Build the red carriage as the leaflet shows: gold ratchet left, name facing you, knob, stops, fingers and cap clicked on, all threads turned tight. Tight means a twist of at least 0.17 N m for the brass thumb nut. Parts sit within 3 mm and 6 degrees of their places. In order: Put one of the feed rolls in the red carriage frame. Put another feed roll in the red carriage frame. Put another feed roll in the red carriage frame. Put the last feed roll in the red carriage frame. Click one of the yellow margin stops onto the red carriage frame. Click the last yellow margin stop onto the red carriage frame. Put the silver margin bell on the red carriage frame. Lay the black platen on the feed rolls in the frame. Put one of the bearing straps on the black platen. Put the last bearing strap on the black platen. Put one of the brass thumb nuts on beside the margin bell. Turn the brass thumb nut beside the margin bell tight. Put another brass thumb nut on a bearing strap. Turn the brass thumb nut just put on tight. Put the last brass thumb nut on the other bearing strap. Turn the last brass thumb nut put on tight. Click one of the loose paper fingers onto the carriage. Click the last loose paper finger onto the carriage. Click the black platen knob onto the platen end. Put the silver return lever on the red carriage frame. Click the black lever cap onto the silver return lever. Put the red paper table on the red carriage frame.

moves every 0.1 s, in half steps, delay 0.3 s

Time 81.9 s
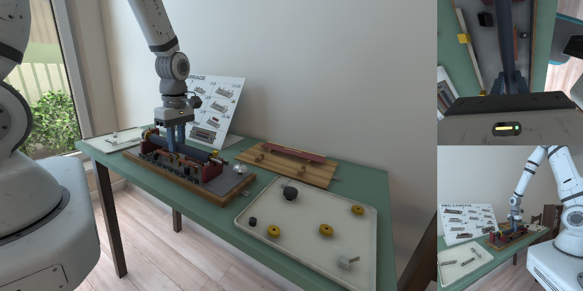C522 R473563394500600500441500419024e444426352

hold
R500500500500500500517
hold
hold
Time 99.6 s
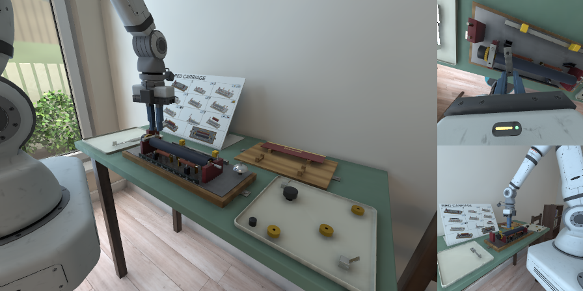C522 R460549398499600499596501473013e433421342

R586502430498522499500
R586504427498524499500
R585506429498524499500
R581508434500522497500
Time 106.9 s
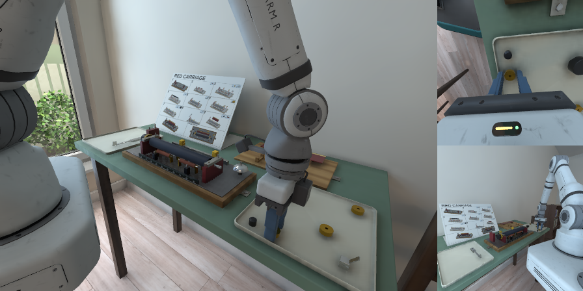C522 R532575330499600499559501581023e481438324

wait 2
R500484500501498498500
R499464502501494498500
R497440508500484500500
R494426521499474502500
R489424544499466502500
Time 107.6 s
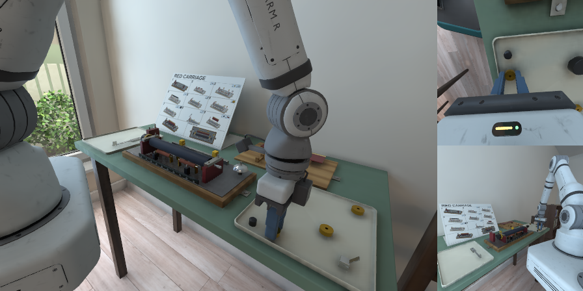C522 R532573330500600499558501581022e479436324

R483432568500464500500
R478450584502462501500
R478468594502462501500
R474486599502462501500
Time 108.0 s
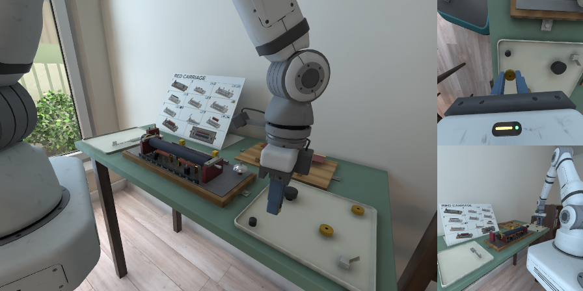C522 R530558338500600499539501592022e468430327

R475494602500462500500
R473500600500462500500
R474504599502462501500
R478508591502466501500
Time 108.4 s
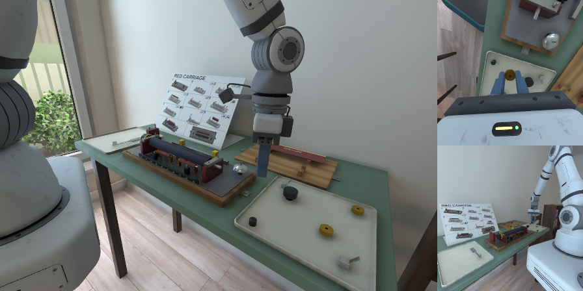C522 R526554354500600499517501599022e464429334

R480512578502470501500
R488520551503480500500
R493524525503490500500
R498516506500496500500
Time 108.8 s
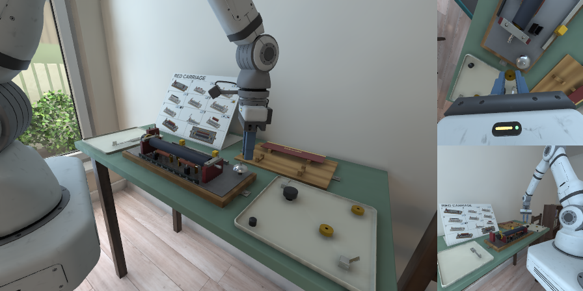C522 R521555374500600498492502600022e464430343

R499506502
hold
hold
hold
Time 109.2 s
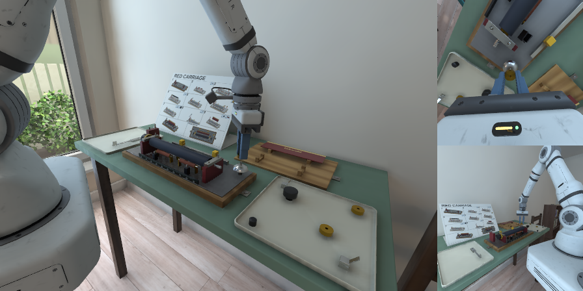C522 R520558379500600499484501599022e465432345

R500504500
R498510499
R498514499
R498512499
R500508500
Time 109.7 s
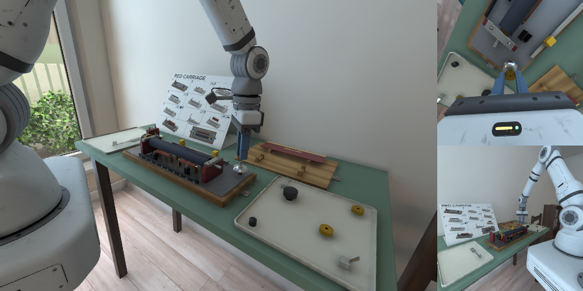C522 R520559379500600499484501599022e466432346

hold
hold
hold
R500504500
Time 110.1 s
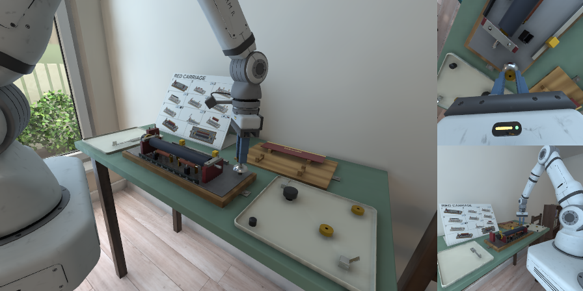C522 R520561379500600499484501599022e467433346

R502512501501508498500
R500510500500546500500
R500504500500586500500
R500502500500610500500
R500502500500616500500
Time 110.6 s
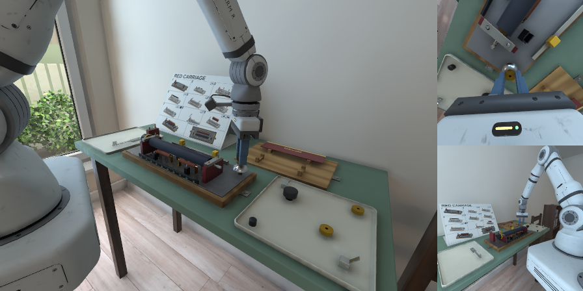C522 R520563379500600499496501600022e467434347

R500502500500618500500
R500502500500618500500
R500502500500618500500
R500502500500618500500
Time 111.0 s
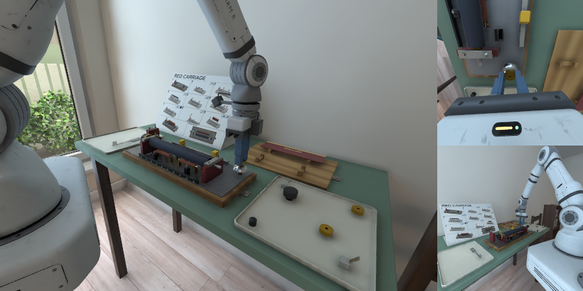C522 R520563379500600499567501574022e467434347

R500502500500618500500
R500502500500618500500
R500502500500618500500
R500502500498618499500
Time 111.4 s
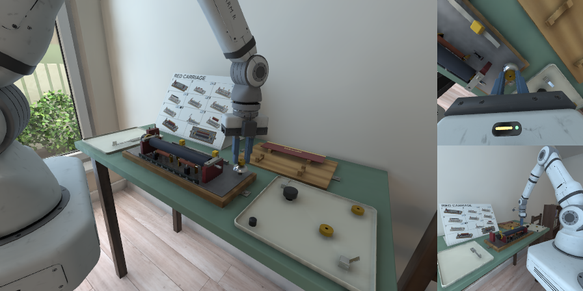C522 R520563379499600499600501502022e468434347

R500502500498618499500
R500502500500618500500
R500502500500618500500
R500502500500616500500
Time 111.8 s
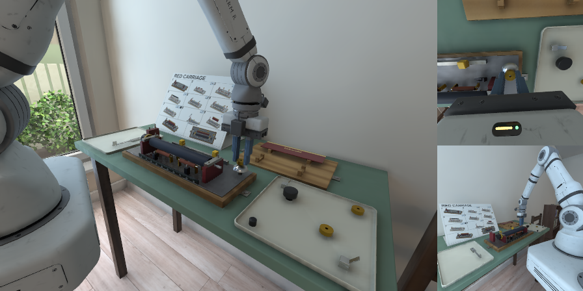C522 R520563379499600499570500429022e468434347

R500502500500616500500
R500502500500618500500
R500502500500618500500
R500502500500618500500
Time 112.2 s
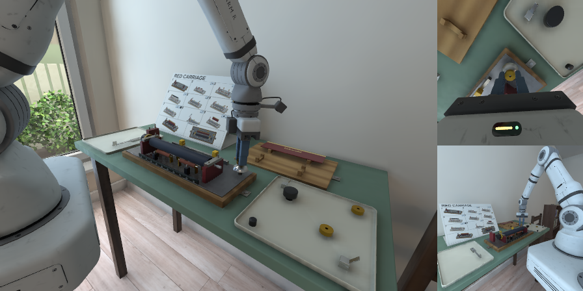C522 R520563379499600500498500400022e468434346

R500502500500618500500
R502502501500618500500
R502502501500616500500
R502502501500616500500
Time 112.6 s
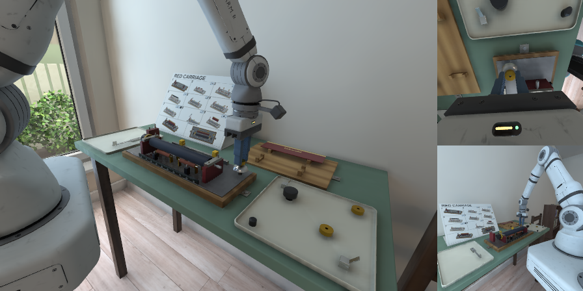C522 R520563379499600500425500433022e468434346

R502502501500618500500
R502502501500618500500
R502502501500618500500
R502500501500610500500
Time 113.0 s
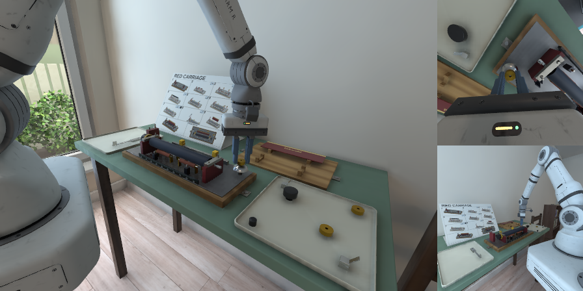C522 R520563379500600500402500518022e468434346

R502500501500572500500
R502500501500530500500
hold
hold
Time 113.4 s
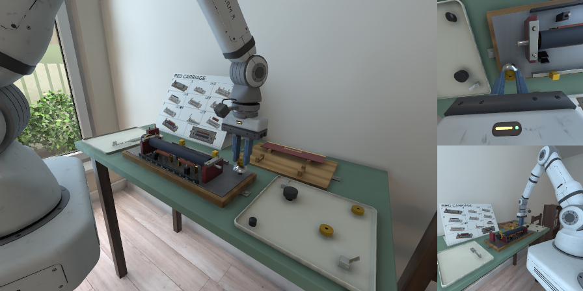C522 R520563379500600500429500571022e467434346

R502502501500500500510
R502502501500500500509
hold
hold
hold
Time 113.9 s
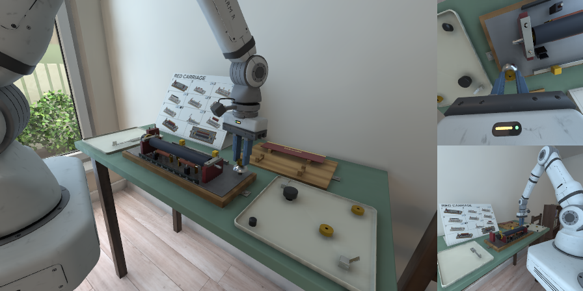C522 R520563379500600500432500573025e468434346

R498498499
R500498500500492500500
R500498500500456500500
R500498500500416500500
R498500499500392500500
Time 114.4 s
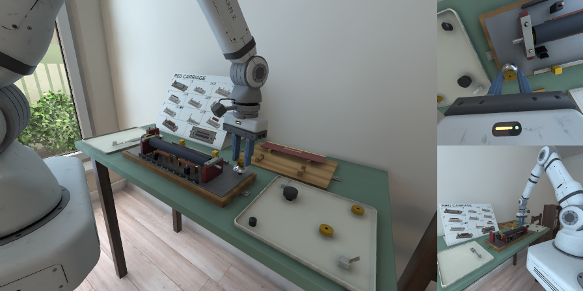C522 R520563379500600500431500572031e468434346

R498500499500388500500
R498500499500386500500
R500498500500386500500
R500498500500388500500
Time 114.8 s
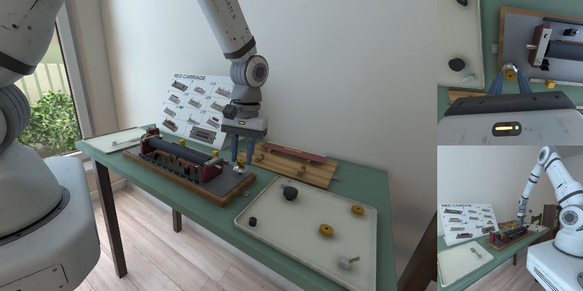C522 R520563379500600500403500524031e468434346

R500500500500388500500
R500500500500386500500
R500500500500386500500
R498500499500388500500
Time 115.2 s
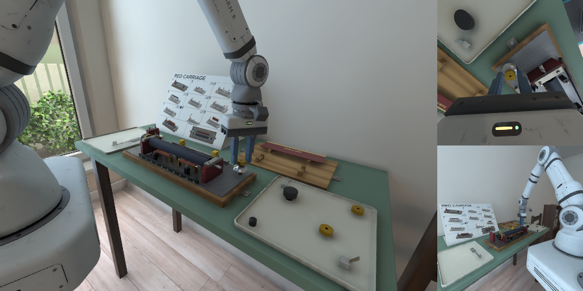C522 R520563379499600500414500449031e468434346

R498500499500388500500
R500500500500388500500
R500500500500386500500
R500500500499386502500
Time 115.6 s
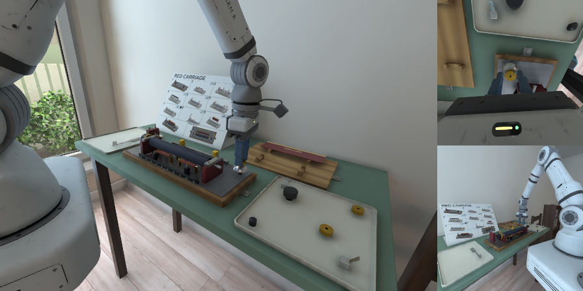C522 R520563379499600500476500403031e468434346

R500500500499386502500
R501498498500388500500
R501500498500388500500
R500500500500388500500
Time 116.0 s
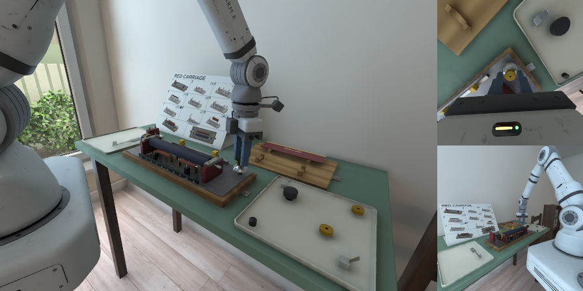C522 R520563379499600499551500414031e468434347

R500500500500386500500
R500500500500386500500
R500498500500388500500
R500500500500388500500
